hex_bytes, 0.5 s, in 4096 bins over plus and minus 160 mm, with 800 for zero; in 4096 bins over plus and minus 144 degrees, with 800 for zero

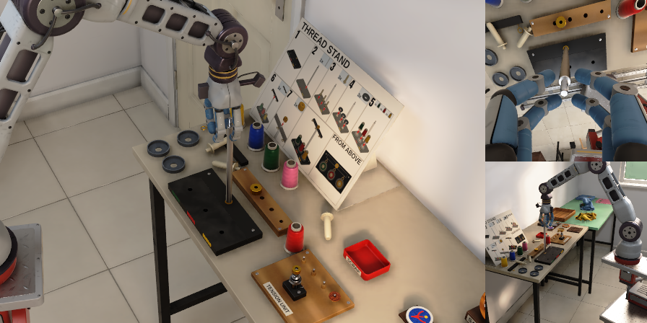R -15 1123 1361, 0 100 0, 32 0 -95, 23, tips 18 -20 146, 18 19 146, -18 15 145, -18 -14 144. Camera 1363, 2 66 75, 100 -3 0

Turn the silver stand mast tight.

87E8C5800801803470CF880080C80B80080080080080C8068007F080B
